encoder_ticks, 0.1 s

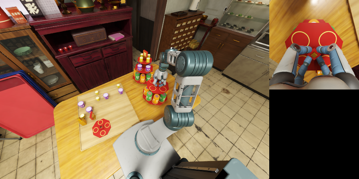R joints 91 -62 15 109 0 56 -35, 375 -340 942, 1 0 -100, 99 12 1, 27, tips 0 -23 157, 23 0 157, 0 24 158, -23 0 157. Torso joints 579. Base. Camera 5 124 1545, 54 -32 -78, -51 -86 0
3082,1343,2219,3288,2044,2680,1645,27,0,-23,157,23,0,157,0,24,158,-23,0,157,579,0,0,2048

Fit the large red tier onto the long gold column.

3082,1343,2228,3296,2044,2663,1645,12,0,0,144,-12,0,134,0,-14,134,10,0,135,579,0,0,2048
